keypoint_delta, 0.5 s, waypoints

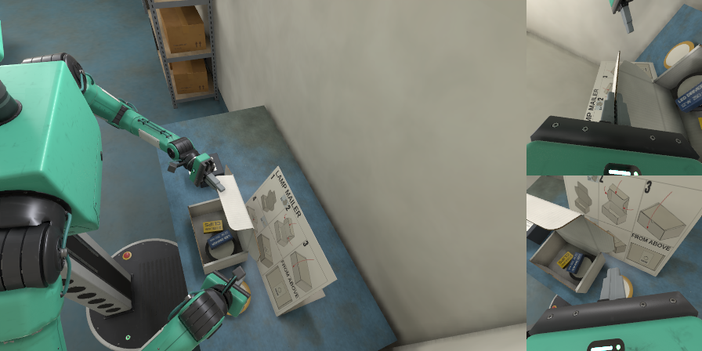R -5 799 222, 35 74 57, 85 1 -53, 0. L -84 779 503, 72 14 -68, -31 94 -12, 2. Base. Camera 1039, 6 81 59, 100 -8 0

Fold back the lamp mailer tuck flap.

R501500500499500501499500501 L499572500514470505495444497 B500500500
